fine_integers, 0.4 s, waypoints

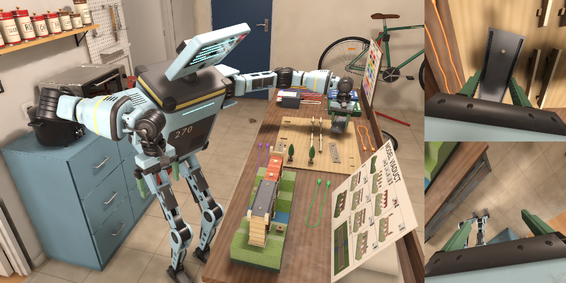R 411 -369 216, 0 0 -100, 0 -100 0, 110. L 447 710 58, 0 0 -100, -96 -28 0, 60. Base. Camera 1114 -751 788, -67 57 -48, 67 74 -5
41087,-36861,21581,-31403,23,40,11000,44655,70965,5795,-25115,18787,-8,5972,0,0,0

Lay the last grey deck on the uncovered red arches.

41054,-36908,21550,-31400,23,38,11000,47516,57898,10760,-25517,18257,-52,4973,9,-18,1
